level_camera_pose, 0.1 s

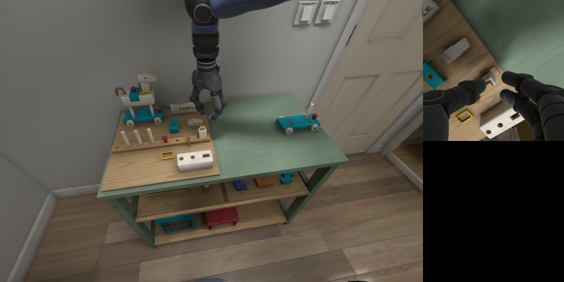R -16 442 564, 0 100 -1, 86 -1 -51, 22, tips 0 -23 176, 15 21 178, -15 21 178. Camera 590, 0 73 68, 100 0 0
R496610391500600499586499449022t500500500i500500500m500500500

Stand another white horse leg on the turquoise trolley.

R483611388500600499586500449021
